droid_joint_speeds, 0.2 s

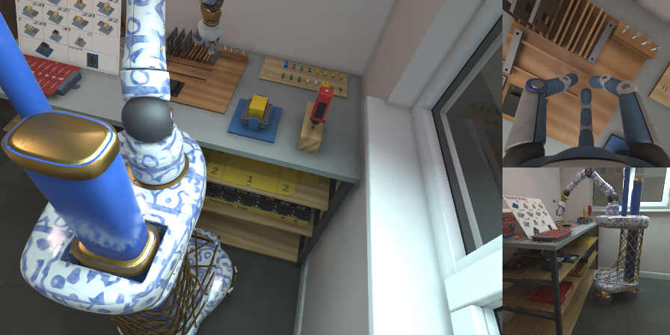R joints -21 40 -28 93 49 35 57, 659 52 984, 39 16 -91, 0 -98 -18, 18, tips 0 -23 145, 12 7 144, -12 7 144. Torso joints 584. Base. Camera -395 -291 1628, 62 6 -78, 22 -97 10

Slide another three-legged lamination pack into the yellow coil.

[-0.45, 0.41, -0.18, -0.51, 0.10, -0.26, 0.46, 0.95, 0.000, 0.034, -0.015, -0.034, -0.021, -0.021, 0.033, -0.021, -0.019, 0.001, 0.000, 0.000, 0.00]
